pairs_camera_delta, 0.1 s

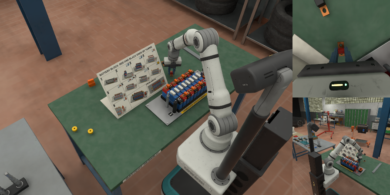R 173 -173 1567, 0 65 76, 100 -4 3, 19. Base. Camera 1117, -1 -65 -76

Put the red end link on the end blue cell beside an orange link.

position x=+1 y=-36 z=-43 rotation rx=+0.0 ry=+0.2 rz=+0.2 grip=-9 | base forward=+0 left=+0 turn_left=+0.0
